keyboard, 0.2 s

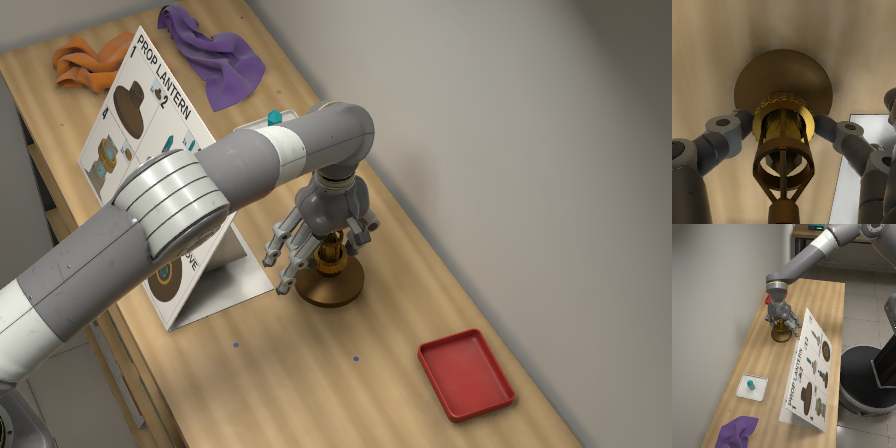R 45 1339 1056, 0 100 0, -90 0 -43, 53, tips 0 -40 176, 30 97 176, 0 37 178, -30 94 176. Camera 1414, 3 77 64, 100 -4 0

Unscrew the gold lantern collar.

> s1 e4 z4 thumb 0 -3 0 middle 0 3 0
